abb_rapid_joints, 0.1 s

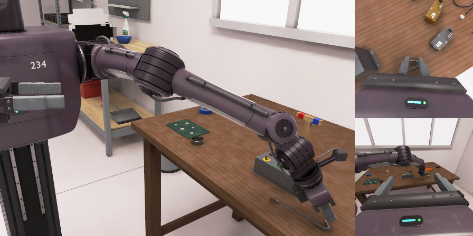R joints 28 26 5 145 -74 1 -99, 367 -4 377, 29 95 -7, 95 -29 10, 110. L joints 97 -5 124 62 27 15 67, 661 531 45, 31 47 -83, 77 -64 -8, 24. Torso joints 683. Camera 916 -171 555, -72 58 -38, 63 78 2
T_ROB_R: MoveAbsJ [27.5,25.7,4.7,144.6,-73.8,0.8,-99.5], vmax, fine, tool0;
T_ROB_R: g_MoveTo 110.0;
T_ROB_L: MoveAbsJ [97.2,-4.8,124.0,62.3,26.9,15.4,66.8], vmax, fine, tool0;
T_ROB_L: g_MoveTo 23.7;
Set_torso [683.3];

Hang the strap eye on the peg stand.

T_ROB_R: MoveAbsJ [27.6,25.7,4.6,144.5,-73.8,0.8,-99.5], vmax, fine, tool0;
T_ROB_L: MoveAbsJ [97.9,-7.4,118.7,66.2,33.0,11.2,54.4], vmax, fine, tool0;
